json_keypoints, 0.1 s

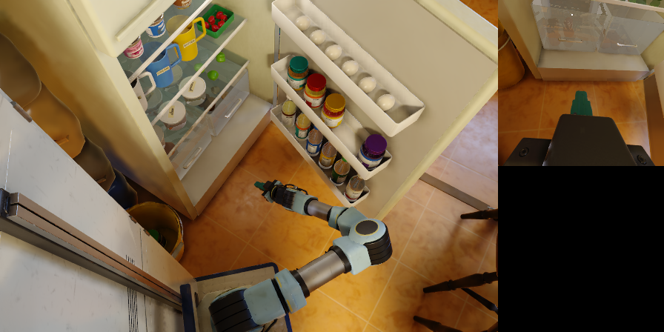R 667 -279 337, 62 41 -67, 60 -80 7, 0. Camera 72 -191 1736, 44 -4 -90, -19 -98 -4
{"arm": {"points": [592.3, -328.2, 418.0, 660.6, -271.5, 336.7, 672.6, -287.4, 338.1]}}

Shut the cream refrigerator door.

{"arm": {"points": [558.1, -366.4, 428.4, 626.9, -312.0, 346.0, 638.8, -328.0, 347.7]}}
